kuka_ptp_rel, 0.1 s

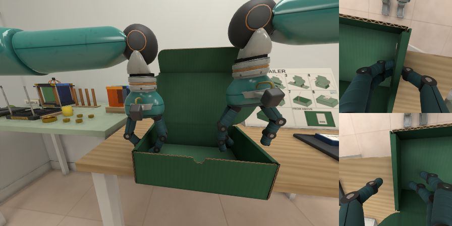R joints 95 54 -67 113 81 -100 -10, 451 -144 849, 3 -17 -99, 1 99 -17, 67, tips 0 -36 145, 12 60 147, -12 35 147. L joints 87 51 -61 113 78 -94 -5, 440 98 817, 1 -1 -100, -9 100 -1, 4, tips 0 11 143, 12 -8 143, -12 -11 145. Torso joints 408. Base. Head 7 16. Camera 192 11 984, 96 12 -27, 12 -99 0

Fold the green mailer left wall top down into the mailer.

R: PTP_REL {A1 2.82, A2 2.08, A3 -0.71, A4 1.03, A5 3.02, A6 0.15, A7 -0.08}
R: GRIP(59.9)
R: SET_thumb({thumb_x 0.0, thumb_y -4.6, thumb_z 0.1})
R: SET_middle({middle_x 0.0, middle_y 4.0, middle_z -0.1})
L: PTP_REL {A1 0.03, A2 -0.12, A3 -0.04, A4 -0.21, A5 -0.01, A6 0.01, A7 -0.08}
L: GRIP(0.0)
